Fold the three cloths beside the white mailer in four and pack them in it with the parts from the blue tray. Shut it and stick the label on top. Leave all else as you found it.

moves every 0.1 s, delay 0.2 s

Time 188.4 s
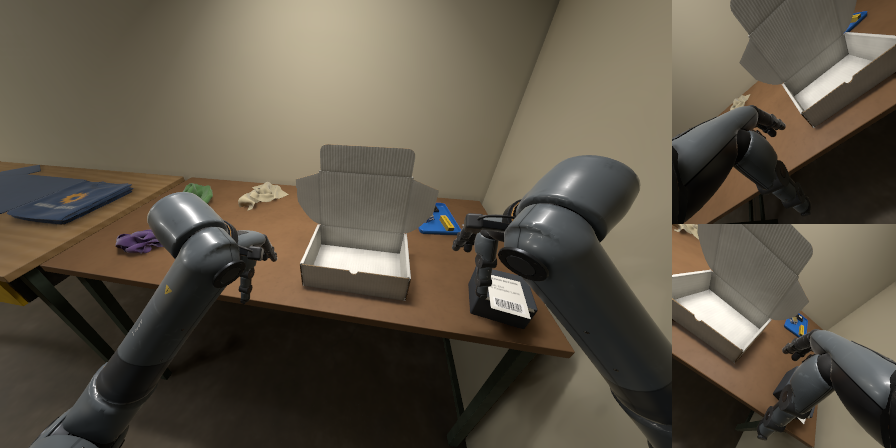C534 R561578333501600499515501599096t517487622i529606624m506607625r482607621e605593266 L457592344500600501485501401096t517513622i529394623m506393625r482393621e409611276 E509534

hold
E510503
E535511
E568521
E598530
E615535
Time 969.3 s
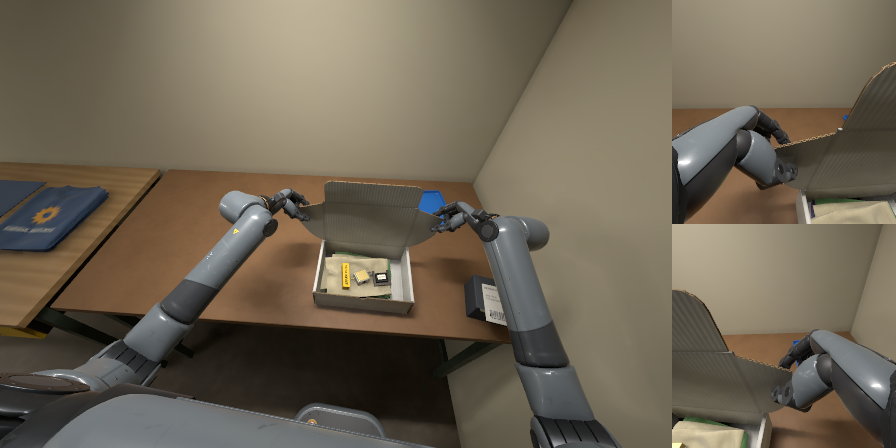C549 R570631367438576521529497596004t517530624i524558625m506544575r487540567e584616246 L475631380564576509511502401008t517472623i525438625m506456575r487460567e412612268 E509549

Rt500505500i500494500 Lt500496500i500505500
Rt500505500i500495500 Lt500496500i500505500
Rt500505500 Lt500496500i500505500
Rt500505500 Lt500501500i500505500
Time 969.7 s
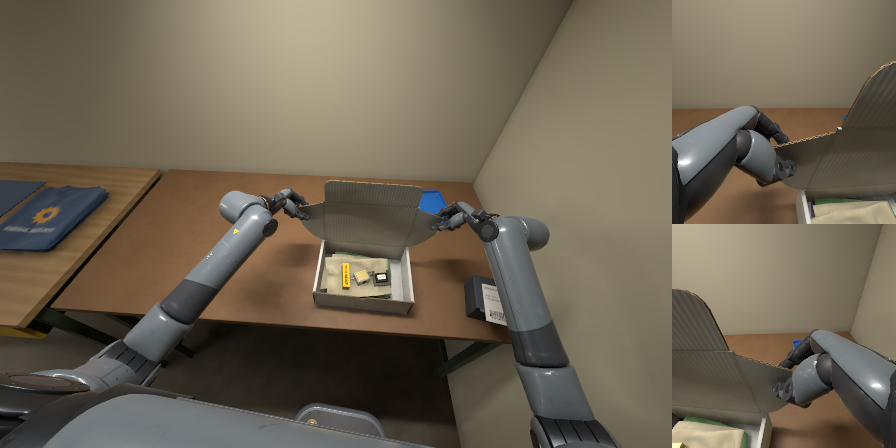C549 R570631367438576521529497596000t517535624i524553626m506544575r487540567e584616246 L475631380564576509511502401002t517468624i524443625m506456575r487460567e412612268 E509549

Rt500504499i499494498m500500499 Lt500499500m500500499r500500499
Rt501510496i499487495m500500497r500500498 Lt500495499i500505498
Rt502517493i499481491r500500497 Lt501486496i499511495m500500497r500500497
Rt502519493i498481491m500500497r500500497 Lt502481493i499516492m500500497r500500497
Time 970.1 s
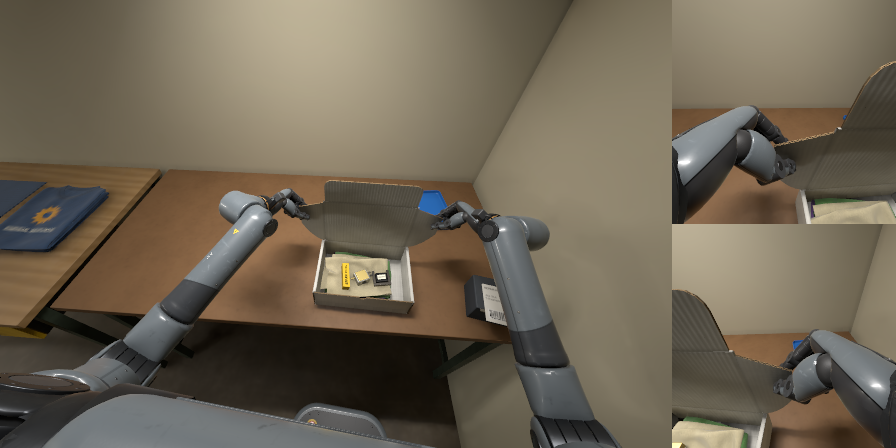C549 R570631367438576521529497596000t517537624i524551625m506544574r487540566e584616246 L475631380564576509511502401000t517467624i524449625m506456575r487460567e412612268 E509549

Rt502519493m500500497r500500497 Lm500500497r500500497
Rm500500497r500500497 Lt502484494m500500497r500500497
Rt503518493m500500497r500500497 Lm500500497r500500497
Lm500500497r500500497
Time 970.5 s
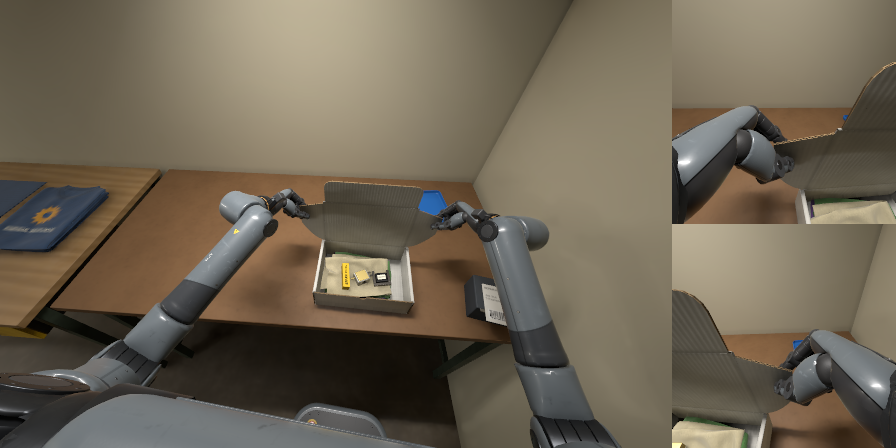C549 R570631367438576521529497596000t516537623i524550625m506544570r487540562e584616246 L475631380564576509511502401000t517463623i524451624m506456570r487460562e412612268 E509549

Rm500500497r500500497 Lm500500497r500500497
hold
Rm500500497r500501498 Lm500500497r500499498
hold
hold
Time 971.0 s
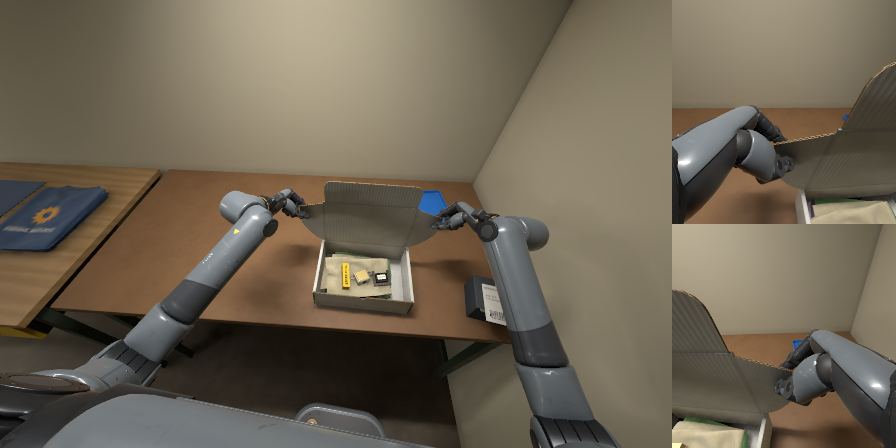C549 R570631367438576521529497596000t516538623i524550625m506544566r487541558e584616246 L475631380564576509511502401000t517463623i524451624m506456566r487459558e412612268 E509549

Rm500501498r500501499 Lm500499498r500499499
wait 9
R500499499500502500500 L499499499500498500500
R500499498500504500500 L499499498501496500500
R500499497500506500500 L499499496501493500500
R500499497500508499500 L499499495500491500500
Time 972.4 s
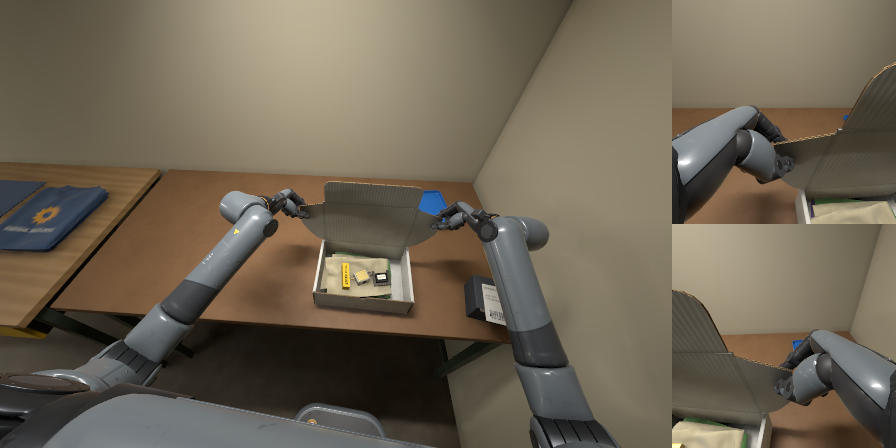C549 R570631367439576523532498595000t516538623i524550625m506545563r487542557e583617245 L475631379564576511514502401000t517463623i524451624m506455564r487458557e413613267 E509549

R500499496500508499500 L499499494500490500500
R500499496500508500500 L499499494501490500500
R499500496500509500500 L499500493501491500500
R499500496501509500500 L500500493500491500500
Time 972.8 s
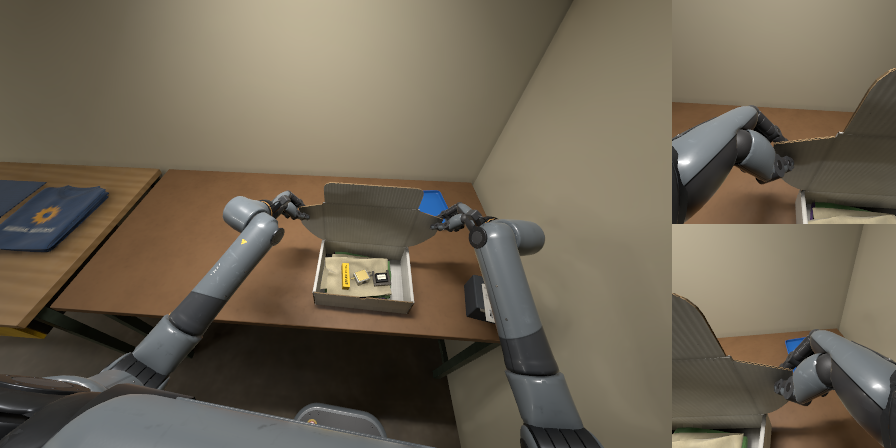C549 R570631366442576528542498591000t516538623i524550625m506545563r487542557e578619243 L475631378562576519526503404000t516463623i524451624m506455564r487458557e419617262 E509549

R498500496501508500500 L500500492500490500500
R498500495500507500500 L501499492500490500500
R498500495500508500500 L502499492500491500500t504485495i499515492r500499499
R497500496500508500500t505517493r500501499e492503493 L503499493500491500500
